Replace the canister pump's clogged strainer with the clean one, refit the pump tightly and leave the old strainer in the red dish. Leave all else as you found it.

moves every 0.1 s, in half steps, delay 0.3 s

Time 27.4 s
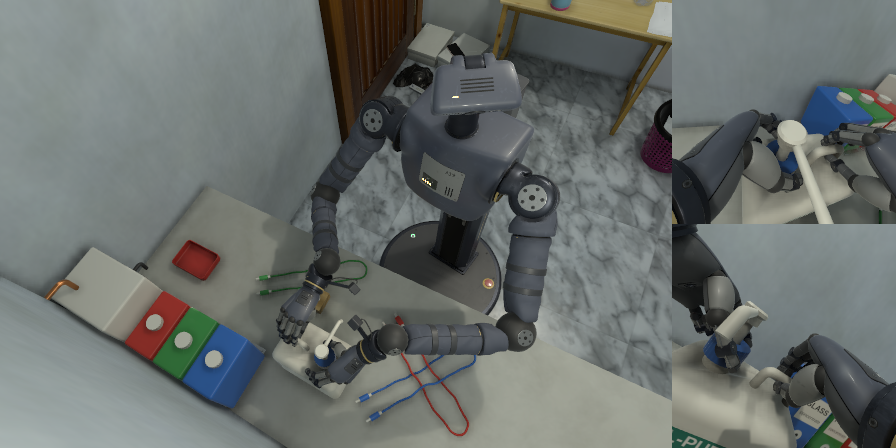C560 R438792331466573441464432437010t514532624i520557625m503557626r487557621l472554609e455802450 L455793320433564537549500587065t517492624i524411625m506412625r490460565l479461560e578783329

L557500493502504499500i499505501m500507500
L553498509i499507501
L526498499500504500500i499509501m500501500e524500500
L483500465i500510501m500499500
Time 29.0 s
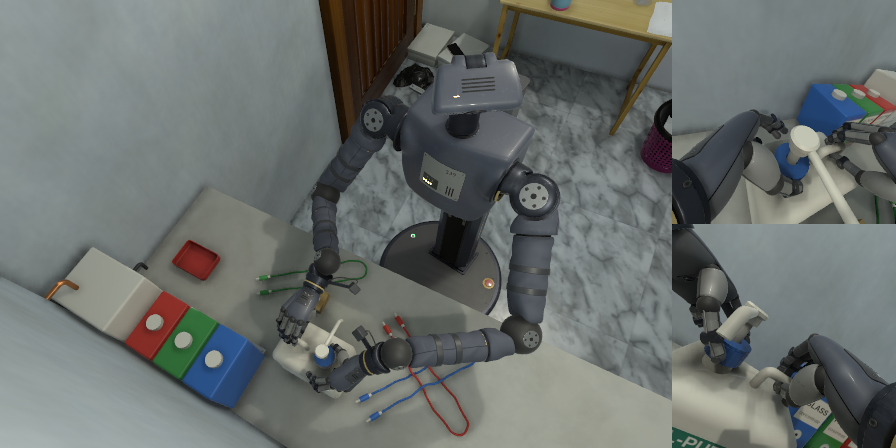C560 R438792331466573441464432437010t514532624i520557625m503557626r487557621l472554609e455802450 L454793316438564545558500581075t514502624i524412626m506412625r490460566l479461560e577779327

Lt498502500
L500500503t496505500
hold
hold
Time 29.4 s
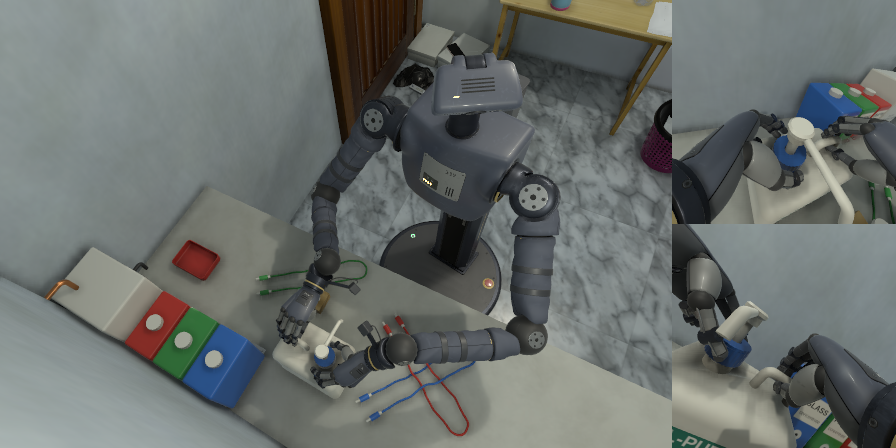C560 R438792331466573441464432437010t514532624i520557625m503557626r487557621l472554609e455802450 L459792318437564545559501581062t519489625i524412626m506412625r490460566l479461560e582780326

hold
hold
L492500528500502500500
L488500550500504500500
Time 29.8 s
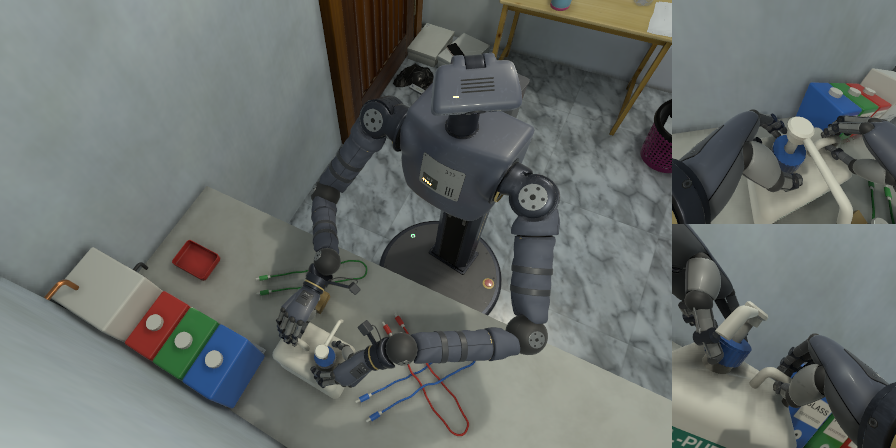C560 R438792331466573441464432437010t514532624i520557625m503557626r487557621l472554609e455802450 L459792318437564545559501581067t515494625i524412626m506412625r490460566l479461560e582780326

L505500524
L528500489502504499500
L541502474502504499500
L553500475500504500500m500507499
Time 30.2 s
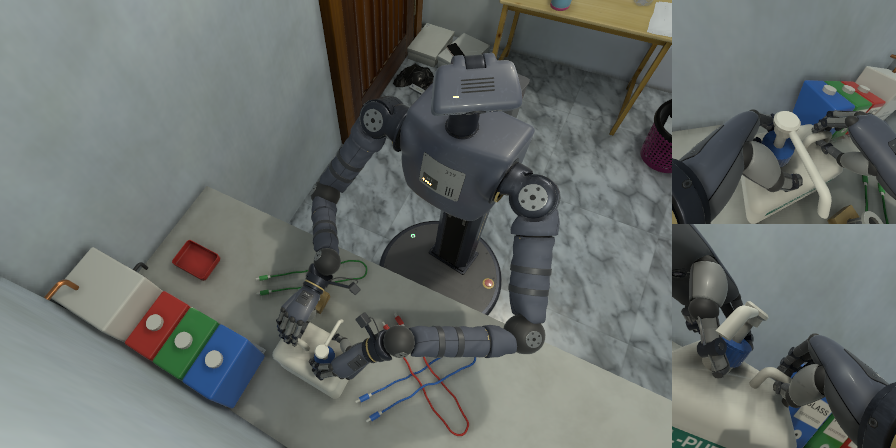C560 R438792331466573441464432437010t514532624i520557625m503557626r487557621l472554609e455802450 L458792323438564545560501580069t515494625i524412626m506409625r490460566l479461560e581781327

L554500492i499506500m500507499
L542500503500504500500i499508500
L501498480i499510500m500499500
L459500450500504500500i500510500
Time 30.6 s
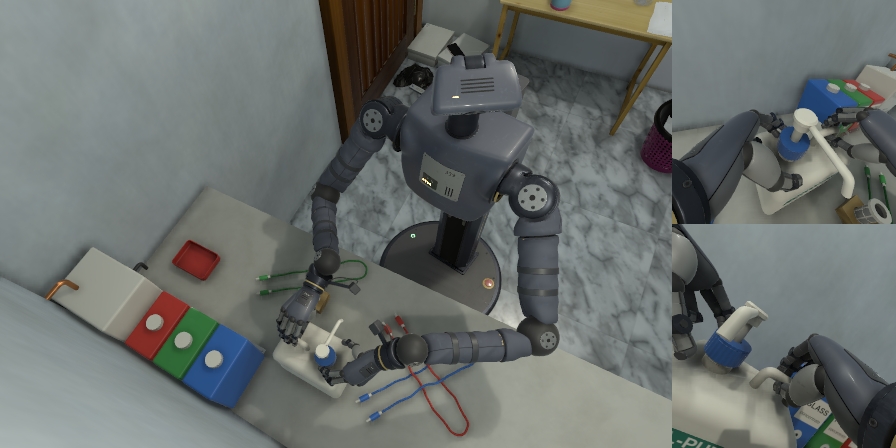C560 R438792331466573441464432437010t514532624i520557625m503557626r487557621l472554609e455802450 L466792319439564547562501579070t515494625i524406625m506412625r490460566l479461560e588779325

L438500435500504500500i500503500
L439500439i501498500
L464498481500502500500i500496500
L488498523500502500500t502496500
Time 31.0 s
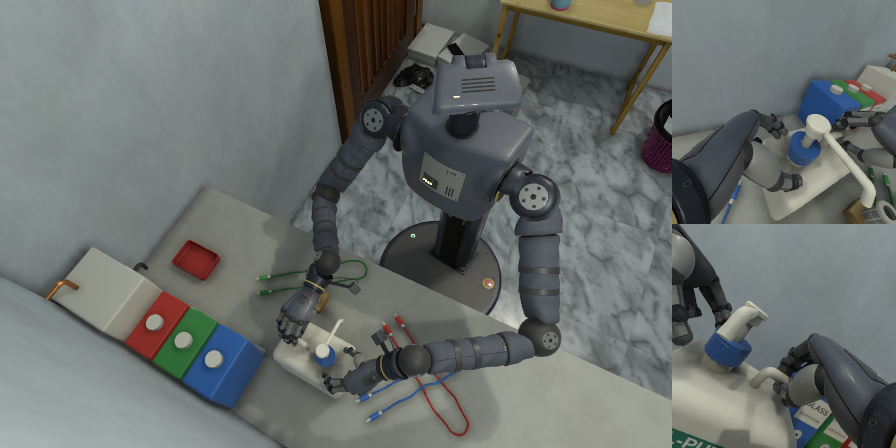C560 R438792331466573441464432437010t514532624i520557625m503557626r487557621l472554609e455802450 L464792312441564549564500577065t515494625i523416625m506412625r490460566l479461560e588777324

L490500543500502500500t505494500
L477502544500502500500t507493500
L465502536t508491501e472512511
Ri500487495m501488494r501496499 L464500529498500501500t508490501
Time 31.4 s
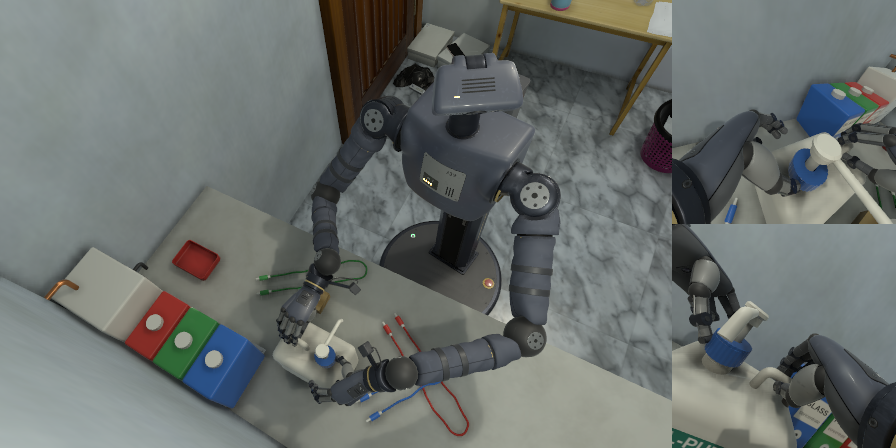C560 R438792331466573441464432437010t514532624i520557625m503557626r487557621l472554609e455802450 L458792310442564551566500575073t510500624i523412625m506412625r490460566l479461560e579775324

L497498542500502503500t506488501
L535496555t504488500
L547498533500502500500t501494500
L539498496500504500500t498502500
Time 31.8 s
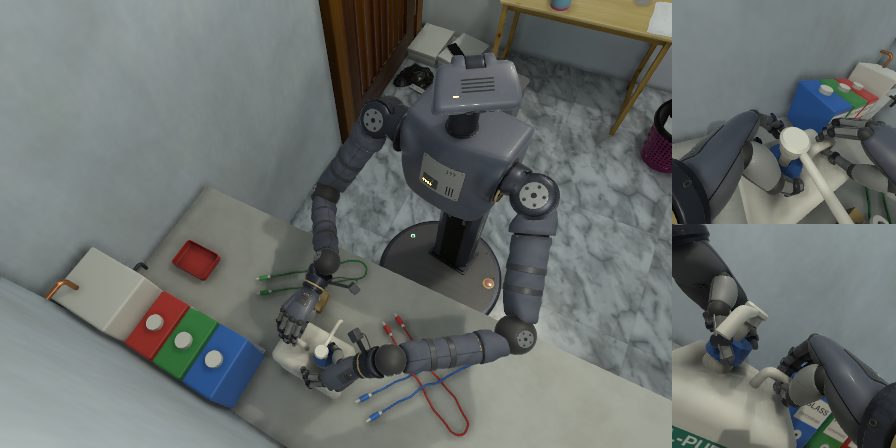C560 R438792331466573441464432437010t514532624i520557625m503557626r487557622l472554609e455802450 L452792318444564552568500574071t516498624i523412625m506412625r490460566l479461560e575776326

L539500471t497505500
L550500469500502500500t497505500i500503501m500506500
L555500487500504500500i500505501
L546500497i500507501
